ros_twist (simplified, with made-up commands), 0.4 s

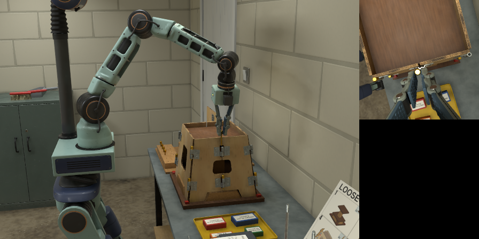R 523 -37 312, -1 22 -98, 100 0 -1, 11. Base. Camera 115 -1492 742, 16 96 -25, 99 -17 -2

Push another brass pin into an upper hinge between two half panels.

twist: {linear: {x: 0.011, y: 0.007, z: -0.017}, angular: {x: 0.00, y: 0.02, z: 0.00}}
gripper: {position: 0.000}
cmd_vel: {linear: {x: 0.000, y: 0.000}, angular: {z: 0.000}}
